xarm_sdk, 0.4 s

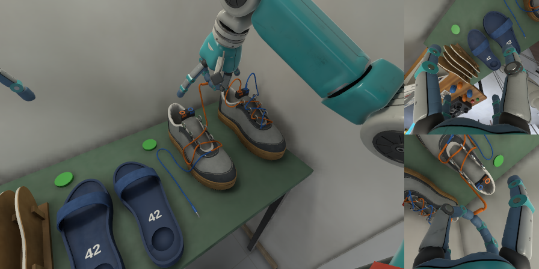R 466 -306 227, 39 -1 -92, 92 -1 39, 0, tips 0 -5 112, 80 0 119, 0 6 112, -86 0 117. L 479 88 312, 0 0 -100, 0 -100 0, 126, tips 0 73 123, 73 0 123, 0 -73 123, -73 0 123. Base. Head -36 44. Camera 142 -48 462, 58 -42 -70, -59 -81 0
right.set_servo_cartesian([466.0, -305.9, 227.3, 156.9, 0.0, 89.1])
right.set_gripper_position(0)
right.move_thumb(0.0, -5.1, 111.7)
right.move_index(80.0, 0.0, 119.2)
right.move_middle(0.0, 6.4, 112.1)
right.move_ring(-86.0, 0.0, 116.8)
left.set_servo_cartesian([479.2, 88.2, 312.2, -180.0, 0.1, 0.0])
left.set_gripper_position(850)
left.move_thumb(0.0, 72.7, 123.1)
left.move_index(72.8, 0.0, 123.1)
left.move_middle(0.0, -72.8, 123.1)
left.move_ring(-72.8, 0.0, 123.1)
base.move(0.0, 0.0, 0.0)
head.move(-36.0, 44.4)

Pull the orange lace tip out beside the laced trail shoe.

right.set_servo_cartesian([496.2, -322.5, 302.5, 149.2, 0.2, 89.1])
right.set_gripper_position(3)
right.move_thumb(0.0, -1.3, 108.6)
right.move_index(80.4, 0.0, 119.4)
right.move_middle(0.0, -0.8, 106.9)
right.move_ring(-87.5, 0.0, 115.7)
left.set_servo_cartesian([479.4, 88.2, 312.1, -180.0, 0.1, 0.0])
